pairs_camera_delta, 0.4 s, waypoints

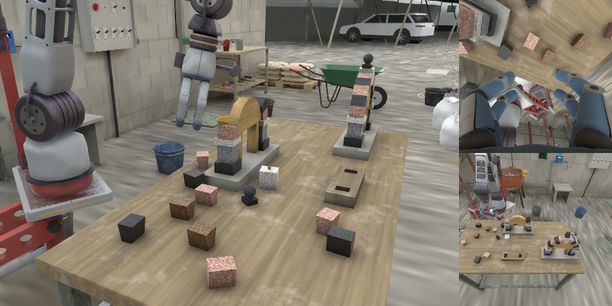R -88 -77 803, -21 94 27, 7 29 -95, 65, tips 18 -41 146, 18 41 146, -18 41 146, -18 -41 147. Base. Camera 423, 0 -94 -35

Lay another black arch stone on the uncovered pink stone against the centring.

position x=-67 y=+134 z=-80 rotation rx=+3.7 ry=+22.0 rz=+7.5 grip=+1 thumb thumb_x=+0 thumb_y=+0 thumb_z=+0 index index_x=+0 index_y=+0 index_z=+0 middle middle_x=+0 middle_y=+0 middle_z=+0 ring ring_x=+0 ring_y=+0 ring_z=+0 | base forward=+0 left=+0 turn_left=+0.0
